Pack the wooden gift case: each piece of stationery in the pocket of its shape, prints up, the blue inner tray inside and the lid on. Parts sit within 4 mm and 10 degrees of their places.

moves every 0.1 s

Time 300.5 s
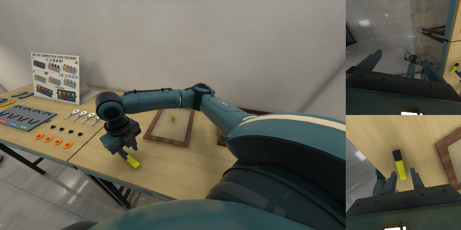C540 R457597310499600501559500580037e526556343 L351539237500600499563501577110e384509175 E462539

R490503496
R498501499
hold
R501500500500500500500
R500505501
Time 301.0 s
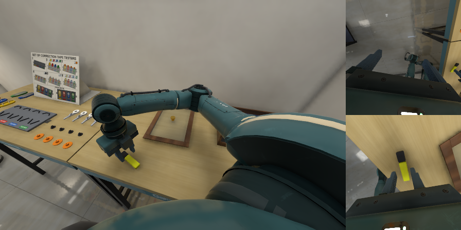C540 R456598310499600501560500580037e524557342 L351539237500600499563501577110e384509175 E462539

R500515501
R501520501
R501518500
R500511500
R500506500
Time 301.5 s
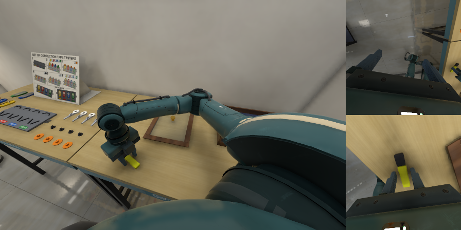C540 R456606310499600501560500580037e525560342 L351539237500600499563501577110e384509175 E462539

R500502500500500500478
R500501500
hold
hold
hold
hold
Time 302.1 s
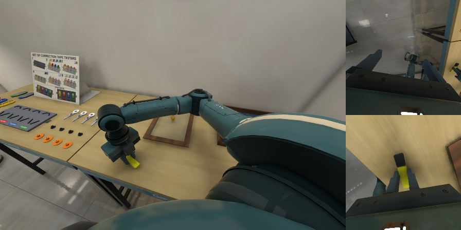C540 R456606310499600501560500580022e525561342 L351539237500600499563501577110e384509175 E462539

R506495503500501500492
R518488508
R534482516500506500500e538488509
R550481523500514500500e555486508
R559482527500526500500e567487503
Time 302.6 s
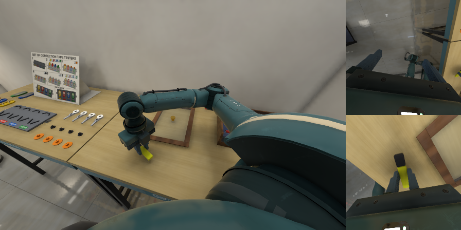C540 R472599318498600501571501571022e539556344 L351539237500600499563501577110e384509175 E462539

R563483528500538500500e573486496
R563484528499547499500
R562485528499550499500
R562486528500551499500
R562486528500552499500
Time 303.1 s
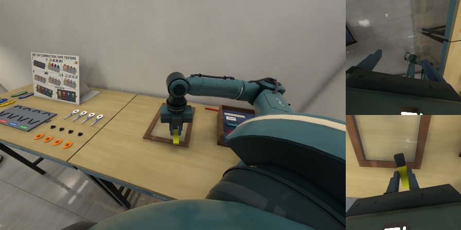C540 R505591333499600501600502493022e577548337 L351539237500600499563501577110e384509175 E462539

R562485527500552499500
R562485528500552500500
R561485528500552500500
R562485528500552500500
R561486528500551499500
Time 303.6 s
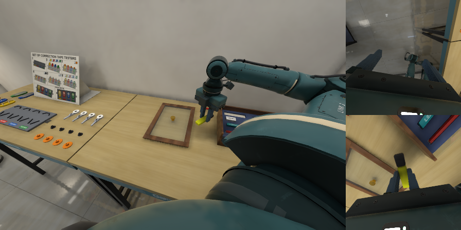C540 R537583348499600501552502415022e603538315 L351539237500600499563501577110e384509175 E462539

R562488528500551499500e523491465
R562491528500548500500
R563495528500544500500
R562503528500535499500
R556513526500523499500
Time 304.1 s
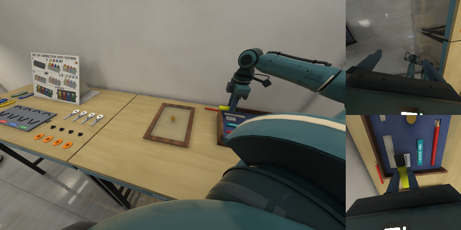C540 R570581362499600501478500403022e612533300 L351539237500600499563501577110e384509175 E462539

R543522520500512499500
R524525512
R508521505
hold
R500503500
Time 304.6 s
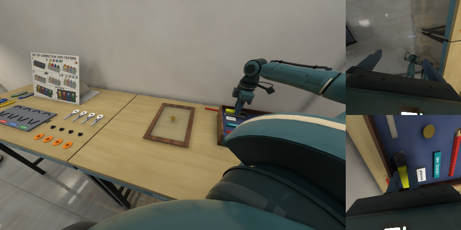C540 R579590367500600501471501404022e612532299 L351539237500600499563501577110e384509175 E462539

hold
hold
R499502499
R499504499
R500506499
R500506500
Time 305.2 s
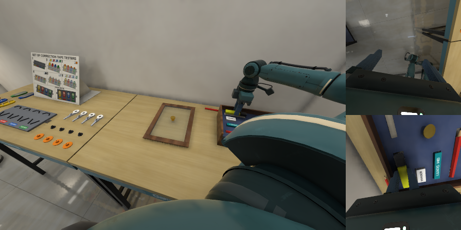C540 R579592366500600501471501404022e612532298 L351539237500600499563501577110e384509175 E462539

R500506500
R499506500
hold
hold
R500500500
hold
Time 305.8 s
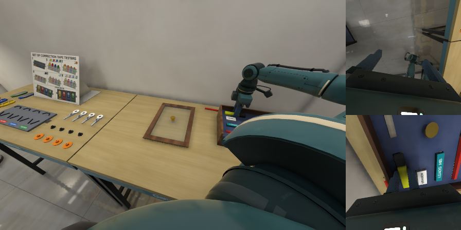C540 R579594366500600501472501404022e612532299 L351539237500600499563501577110e384509175 E462539

R500500500500500500510
R500500500500500500506
hold
hold
R500497500
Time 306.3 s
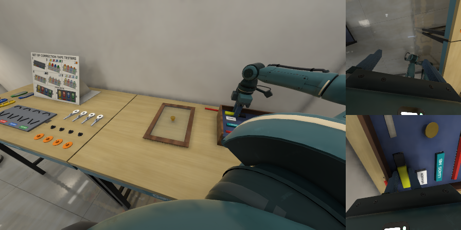C540 R579594366500600501472501404028e612532299 L351539237500600499563501577110e384509175 E462539

R499483501
R497469504501500500490e499504503
R490464516
R481469531502501499500
R472488545503501499500
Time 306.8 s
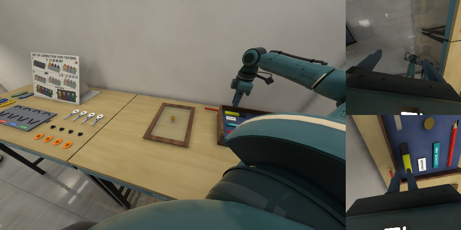C540 R575580373500600503471502404018e609534305 L351539237500600499563501577110e384509175 E462539

R467508552504501499500
R471530547503501499500
R477544536503501499500
R487544521
R495534509
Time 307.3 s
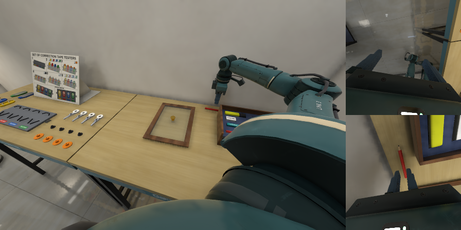C540 R561594393501600507469507405018e597542323 L351539237500600499563501577110e384509175 E462539

R499519503
R500507500
hold
hold
R504511499500501500500
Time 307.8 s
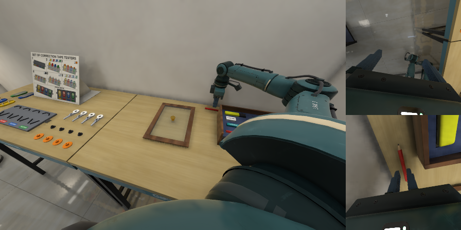C540 R561599394501600507470507405018e596543323 L351539237500600499563501577110e384509175 E462539

R507520497
R506520497500501500500
R502513499
R500507501
R500504501500500500489
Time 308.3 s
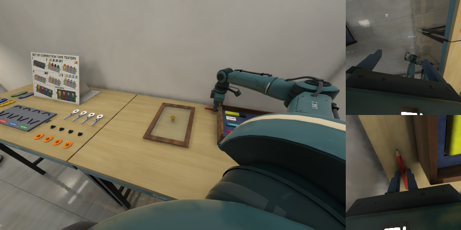C540 R563606393501600507468507405018e597543323 L351539237500600499563501577110e384509175 E462539

hold
hold
hold
R500498500
R501485499500500500496
R503468497
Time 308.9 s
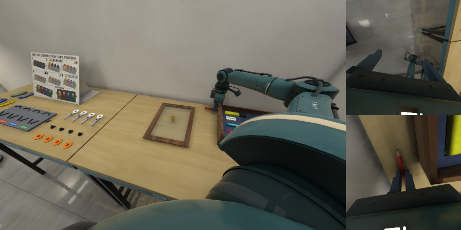C540 R563605393501600507468507405011e597543322 L351539237500600499563501577110e384509175 E462539

R511452492
R521446485499499500504
R534453475498499500500
R543466467497499501500e524485467
R550481462497499501500e526487458
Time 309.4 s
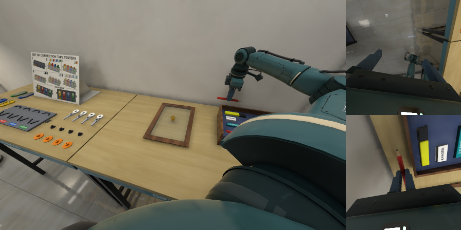C540 R577581383501600506469506405011e606536311 L351539237500600499563501577110e384509175 E462539

R554493460497499501500
R555502460497499500500
R554507460497499500500
R550514463498499501500
R545520467
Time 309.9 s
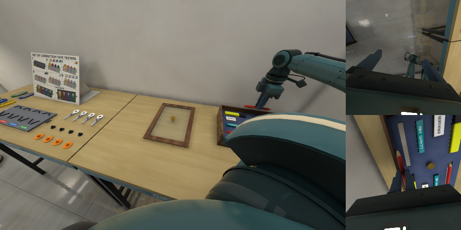C540 R605583363500600502471502404011e616530287 L351539237500600499563501577110e384509175 E462539

R531523478
R515521490
R505513497
R501505499
hold
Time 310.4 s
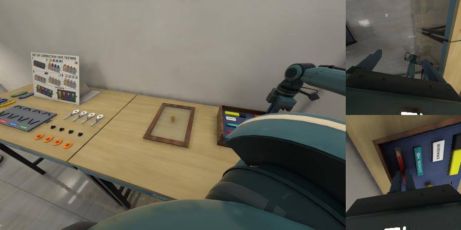C540 R613591357500600502472501404011e617530281 L351539237500600499563501577110e384509175 E462539

hold
R500504501499500500500
R500508501
R500508501
R501505500e500503500
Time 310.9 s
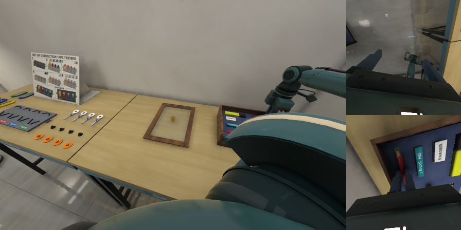C540 R613594357500600500472500404011e617530282 L351539237500600499563501577110e384509175 E462539

Re501505498
hold
hold
hold
R499500500500500500510
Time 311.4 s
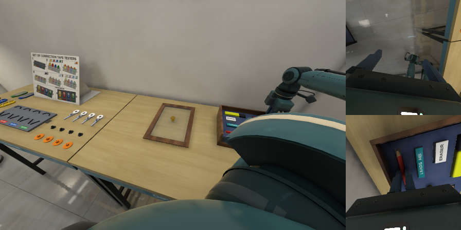C540 R613594357500600501472501404011e617532281 L351540237500600499563501577110e384509175 E462539

R499500500500500500506
R500500500
hold
R499498500
R495486501
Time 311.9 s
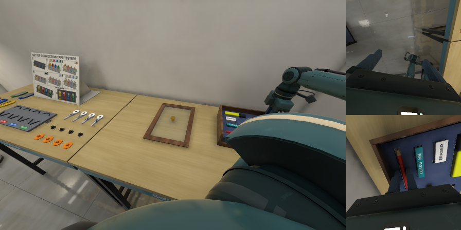C540 R613594357500600501472501404017e617531281 L351539237500600499563501577110e384509175 E462539

R487475501500498500500
R468472503500493500500
R450477505500485499500
R438485507500475499500
R435492507499467500523
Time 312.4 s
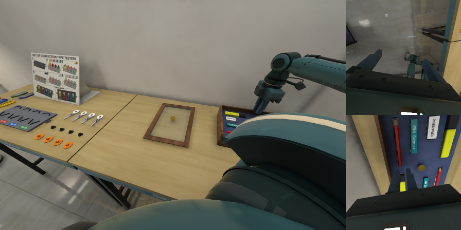C540 R594582359501600501492502400017e616530286 L351539237500600499563501577110e384509175 E462539

R435498506499463501500
R434501507500461501500e490512534
R434502507500461500500
R434503507500461500500
R435504506500461500500
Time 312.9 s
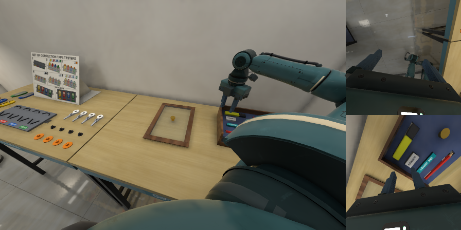C540 R560582362501600501558501419040e609535305 L351539237500600499563501577110e384509175 E462539

R434505506500461501500
R434505507500461501500
R435506507499462500500
R434506507500463500500
R435508507500467501500
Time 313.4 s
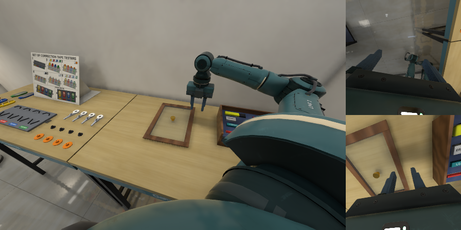C540 R525585365500600501597500476040e590544329 L351539237500600499563501577110e384509175 E462539

R438510506500476501500e452513531
R443513506500485500500e452509526
R457514505501493500500
R473514503
R488510501
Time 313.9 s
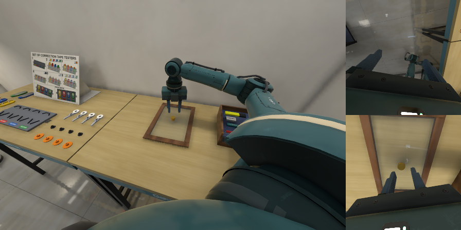C540 R499591368500600501600500502040e569549340 L351539237500600499563501577110e384509175 E462539

hold
hold
hold
R501513500
R501525501
